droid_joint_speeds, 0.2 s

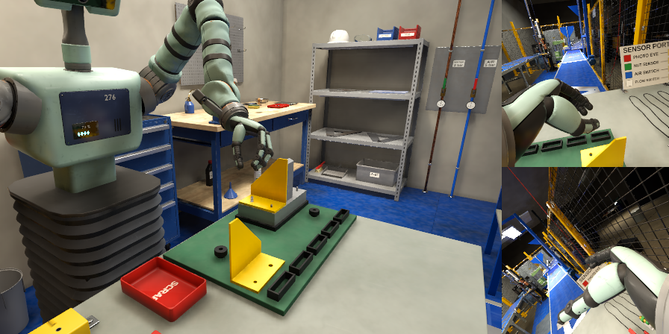R joints 30 114 30 143 -141 85 -36, 387 -235 523, 82 57 -7, 57 -82 -2, 81, tips 13 -10 103, 18 89 104, 3 90 105. L joints 141 32 -143 109 17 -34 -150, 567 2 231, 26 -61 -75, -96 -21 -16, 17, tips 12 -25 105, 17 -54 106, 3 -54 105. Torso joints 258. Base. Camera 880 -461 401, -53 80 -30, 83 55 0

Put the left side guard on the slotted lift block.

[-0.01, 0.01, 0.00, -0.01, 0.00, -0.02, 0.02, 0.00, 0.000, 0.000, 0.000, 0.000, 0.000, 0.000, 0.000, 0.000, 0.000, -0.29, -0.01, 0.05, 0.04, -0.06, -0.36, 0.14, 0.77, 0.000, 0.008, 0.000, 0.005, -0.005, 0.000, 0.000, -0.005, 0.000, 0.000, 0.000, 0.000, 0.00]
